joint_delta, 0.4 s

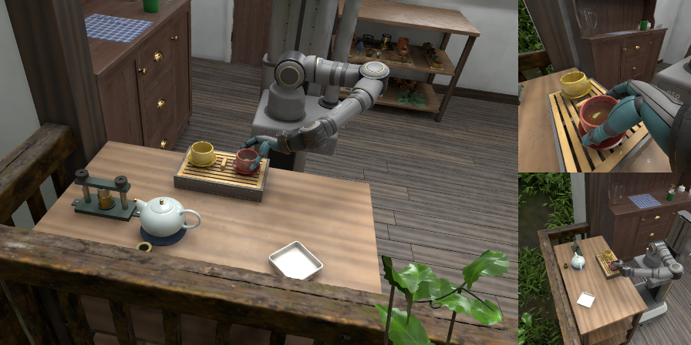R joints -87 82 -77 126 30 58 150, 362 -83 88, 43 -61 -67, -82 -57 -1, 67, tips 12 -4 105, 18 75 106, 4 75 106. Torso joints 474. Base. Camera 1304 36 768, -79 -7 -61, -15 98 9

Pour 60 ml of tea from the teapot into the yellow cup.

R500500500500500500500514t501491497i500512499m500513500 B500500500
